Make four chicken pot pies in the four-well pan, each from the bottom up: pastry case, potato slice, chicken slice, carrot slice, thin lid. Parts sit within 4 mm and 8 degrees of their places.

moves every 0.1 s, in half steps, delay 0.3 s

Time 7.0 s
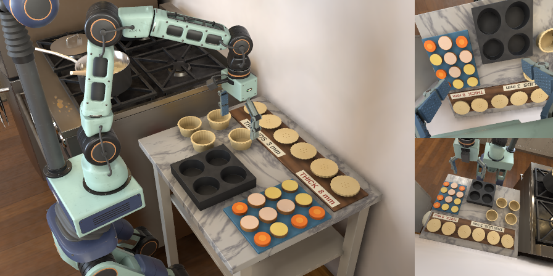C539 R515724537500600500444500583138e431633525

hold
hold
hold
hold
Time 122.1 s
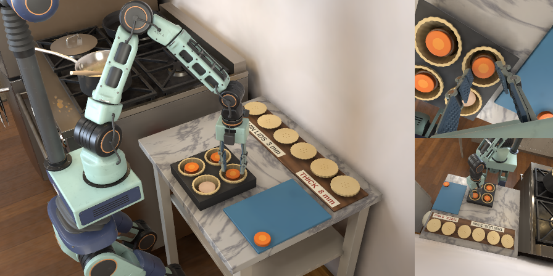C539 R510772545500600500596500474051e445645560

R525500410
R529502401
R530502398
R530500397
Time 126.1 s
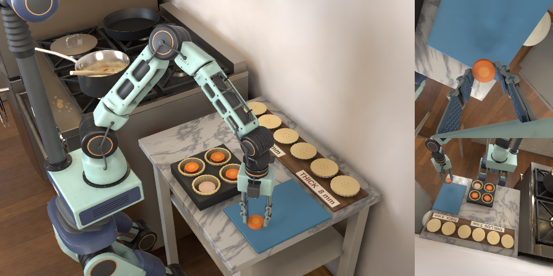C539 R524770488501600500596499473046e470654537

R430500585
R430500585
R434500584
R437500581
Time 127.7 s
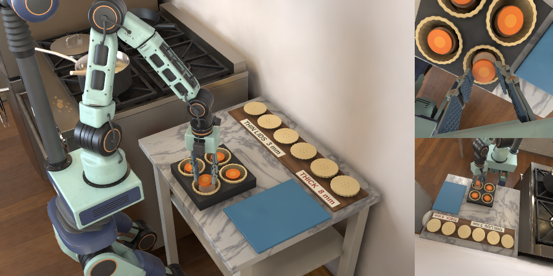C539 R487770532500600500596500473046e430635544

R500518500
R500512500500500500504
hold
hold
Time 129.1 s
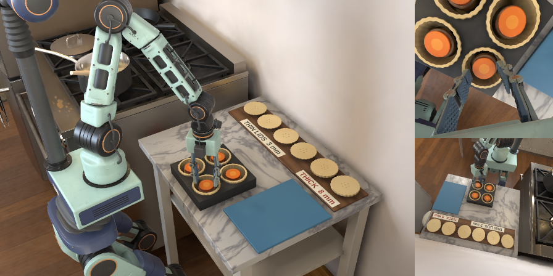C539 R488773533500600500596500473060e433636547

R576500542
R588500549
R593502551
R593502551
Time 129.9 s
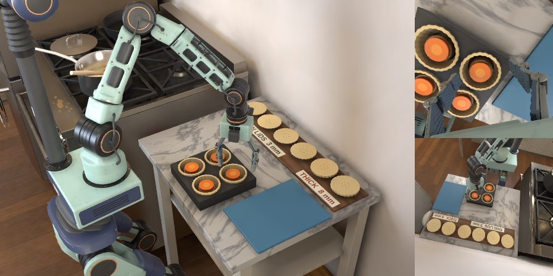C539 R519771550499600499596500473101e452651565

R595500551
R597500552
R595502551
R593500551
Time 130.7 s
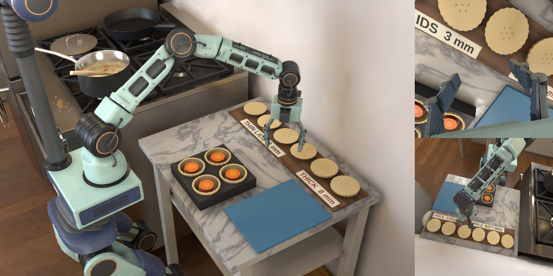C539 R558771571499600499596501473101e475676571

R528522513
R514510507
R505502503502498499500
R502500499
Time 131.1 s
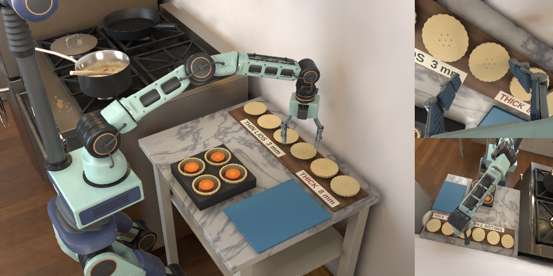C539 R573776580499600499596500473101e488696567

hold
hold
R503508495
R506520492
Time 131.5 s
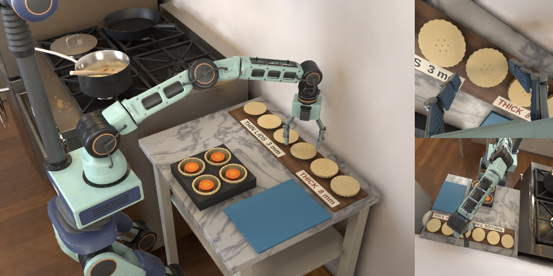C539 R574777580500600500596500474101e489697566

R506526492
R503526495
R499518498
R500510500
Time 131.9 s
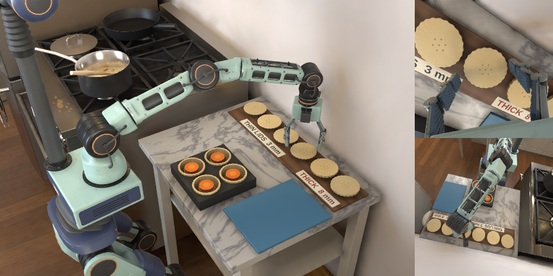C539 R575779579500600500596500474101e489698565

hold
hold
R500500500500500500488
hold
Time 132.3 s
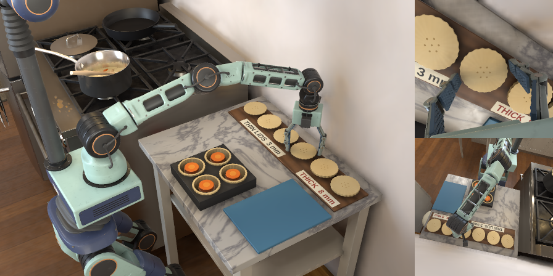C539 R575783579500600500597500474101e490700565

hold
hold
hold
hold
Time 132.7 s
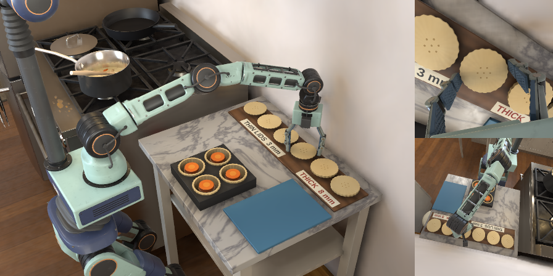C539 R575784579500600500597500474091e490700565

hold
hold
R500502500500500500497
R500502500500500500496
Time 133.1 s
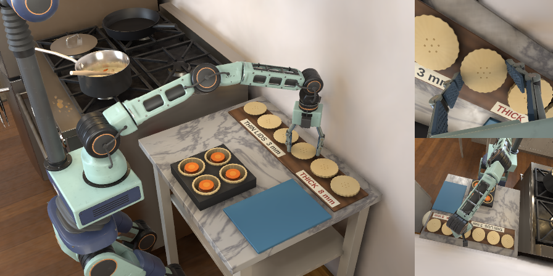C539 R575784579500600500597500474089e490700565

R500500500500500500490
R500502500500500500510
hold
hold
hold
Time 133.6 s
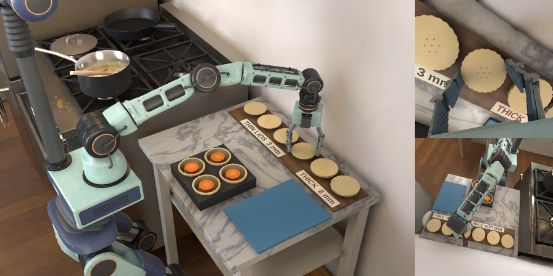C539 R575783579500600500597500474086e490700565

R500498500499500498490
hold
hold
hold
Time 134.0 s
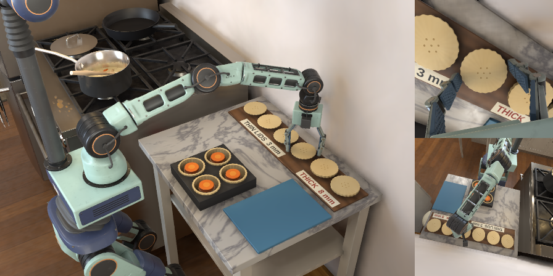C539 R575784579500600500597500474098e490700565

hold
hold
hold
hold
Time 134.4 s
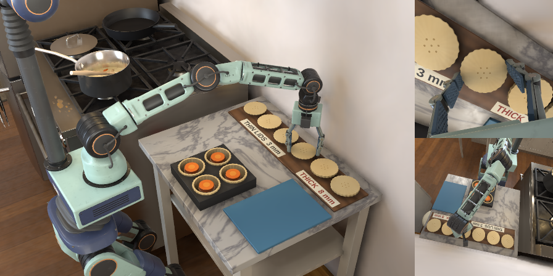C539 R575784579500600500597500474089e489699566

hold
R500488500
R500472500
R495452497
R488442493
R471452485e471444516
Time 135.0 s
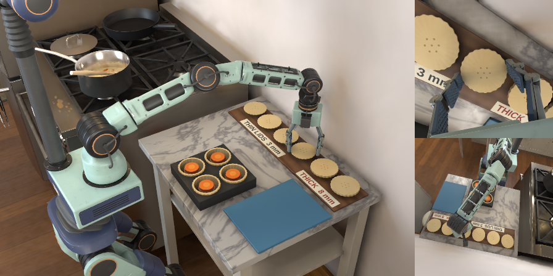C539 R575783579500600500597500474088e489699566

R453472473e457432524
R432488464e444420523
R417496454e437414519
R405498449
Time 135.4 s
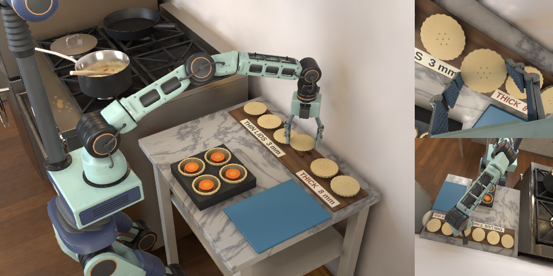C539 R572772577500600500597499474088e485690567

R405500449
R403502448499502502500
R403500448
R405498447
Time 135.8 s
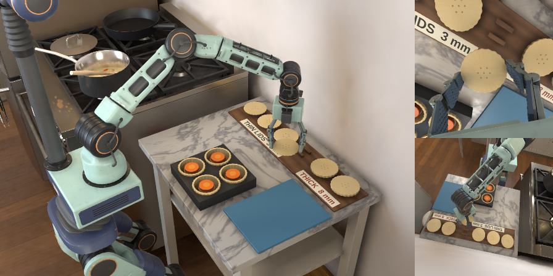C539 R555771567501600500597499474088e471671571

R403500448
R405500449
R407500449
R405500447
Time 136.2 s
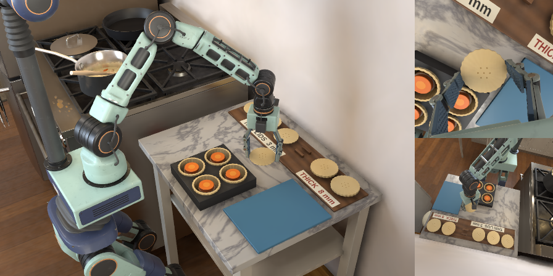C539 R533771556501600500596499473088e458656567

R405500449
R407498449
R413498453
R427500462
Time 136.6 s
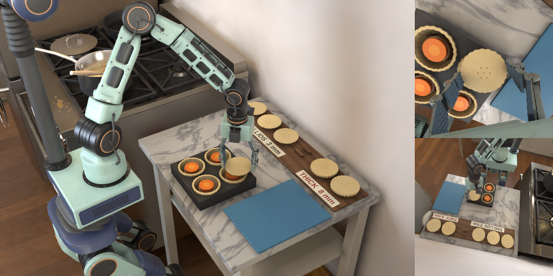C539 R512771545501600501596499474088e446645559

R444500468
R466500480
R483500490
R495500497
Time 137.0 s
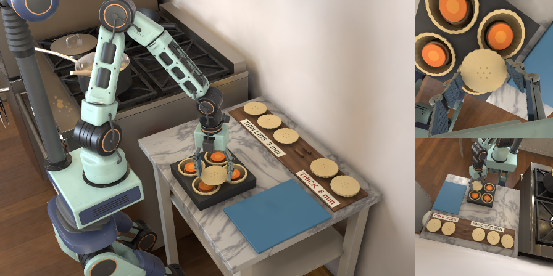C539 R493771535501600501596499474088e434637548

R499500498
hold
hold
R499506502
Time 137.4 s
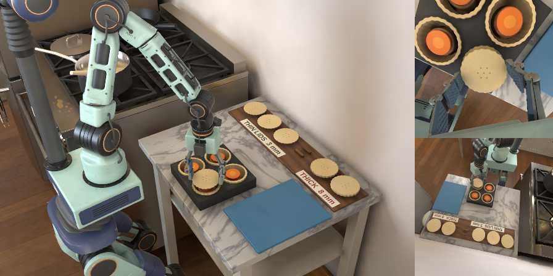C539 R488771532500600500596500474088e431635545

R497514505
R499518502
R500518500
R500512500
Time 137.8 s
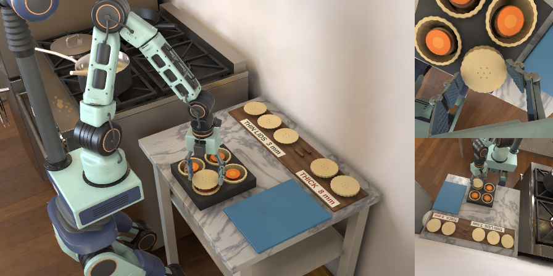C539 R488772532500600500596500473088e432636546

R501508502500500500513
hold
hold
hold
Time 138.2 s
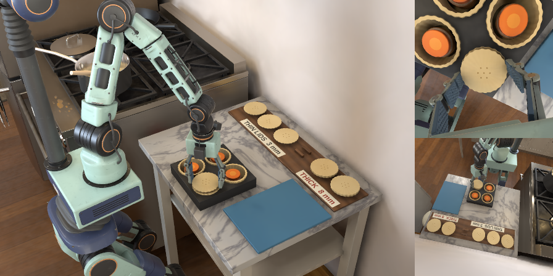C539 R488775532500600500596500473090e435637548

hold
hold
R500492500
R500484500
R502488506
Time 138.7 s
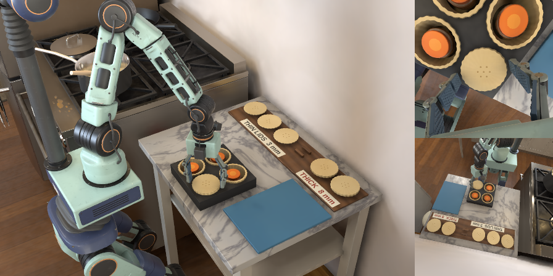C539 R488775532500600500596500473101e435637548

R506496513
R513498532
R520500551
R530502573
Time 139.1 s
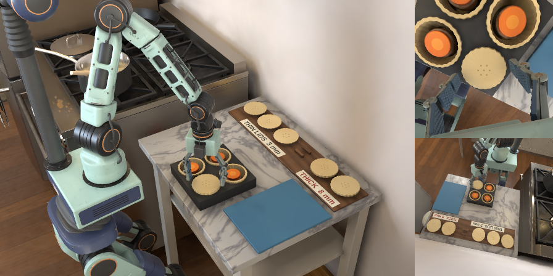C539 R488773533500600500596500473101e433636547

R537500589
R539500597e506526559
R539500599
R542500601
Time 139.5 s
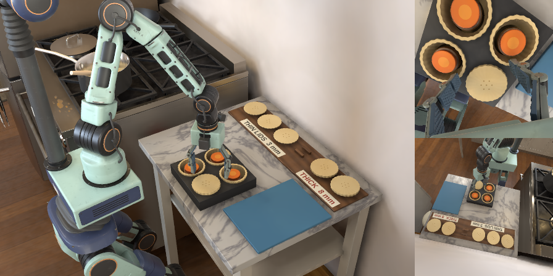C539 R492773543500600500596500473101e434638553

R541500599
R539500599
R542500601
R541502599
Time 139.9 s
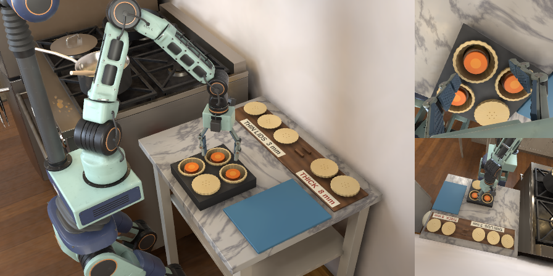C539 R501773565500600499596500473101e436645567

R541502599
R540500601
R542500601
R542500601
